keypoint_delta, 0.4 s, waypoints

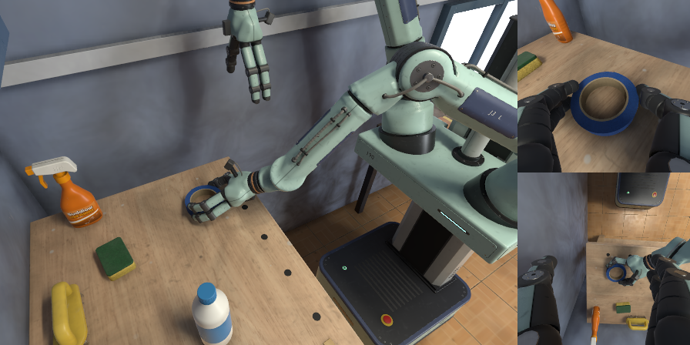R -38 380 768, 0 100 0, 47 0 -88, 152, tips 0 -92 177, 15 90 178, -15 90 178. L -160 673 610, -83 53 20, 29 10 95, 99, tips 0 64 176, 15 -51 178, -15 -64 178. Camera 1581, 0 68 73, 100 0 0

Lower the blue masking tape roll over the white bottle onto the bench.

L500457500496499489502501511t500498500i500495500m500508501
